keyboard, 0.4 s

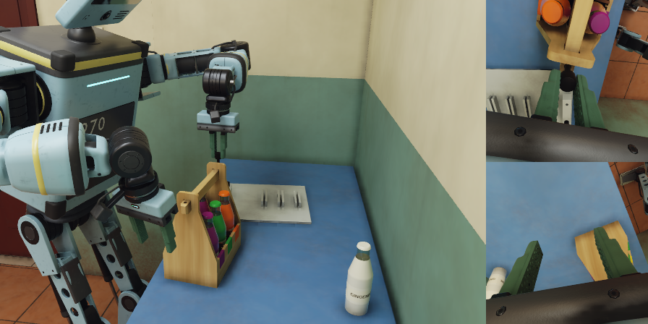R -166 444 735, 12 97 22, -88 0 48, 60. L -66 415 1168, 0 100 1, -96 0 27, 16. Base. Camera 697, 0 35 94, 100 -1 0

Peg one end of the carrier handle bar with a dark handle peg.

L> f4 s1 x15
